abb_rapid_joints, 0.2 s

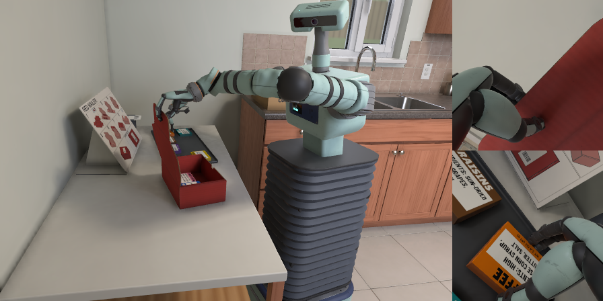R joints 42 82 -60 53 144 -41 -38, 505 -624 817, 0 0 -100, 99 11 0, 63, tips 13 3 105, 18 77 106, 3 78 105. L joints 105 40 -85 90 61 -82 112, 656 23 1081, 46 0 -89, -89 0 -46, 1, tips 13 -31 104, 17 -44 104, 4 -44 105. Torso joints 229. Base. Camera 860 999 1359, -38 -85 -36, -92 39 5
T_ROB_R: MoveAbsJ [41.9,82.0,-59.7,53.4,144.5,-41.0,-38.3], vmax, fine, tool0;
T_ROB_R: g_MoveTo 62.6;
T_ROB_R: Set_thumb [12.6,2.6,105.2];
T_ROB_R: Set_index [17.9,77.5,105.7];
T_ROB_R: Set_middle [3.4,78.2,105.4];
T_ROB_L: MoveAbsJ [105.5,40.2,-84.5,90.2,60.5,-81.9,112.4], vmax, fine, tool0;
T_ROB_L: g_MoveTo 0.5;
T_ROB_L: Set_thumb [13.1,-30.7,104.0];
T_ROB_L: Set_index [17.5,-44.0,104.4];
T_ROB_L: Set_middle [3.6,-43.6,104.6];
Set_torso [228.7];
Set_base [0.0,0.0,0.0];

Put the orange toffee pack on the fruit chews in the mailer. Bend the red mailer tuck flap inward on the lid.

T_ROB_R: MoveAbsJ [40.4,83.8,-56.8,56.3,141.7,-41.4,-35.2], vmax, fine, tool0;
T_ROB_R: g_MoveTo 47.8;
T_ROB_R: Set_thumb [13.6,19.2,105.0];
T_ROB_R: Set_index [17.4,66.7,106.2];
T_ROB_R: Set_middle [3.4,72.8,105.4];
T_ROB_L: MoveAbsJ [102.9,41.1,-86.2,98.5,49.2,-88.8,124.1], vmax, fine, tool0;
T_ROB_L: g_MoveTo 0.2;
T_ROB_L: Set_thumb [15.0,-48.6,96.9];
T_ROB_L: Set_index [16.7,-34.0,99.9];
T_ROB_L: Set_middle [3.7,-38.4,101.7];
Set_base [0.1,-0.1,0.0];
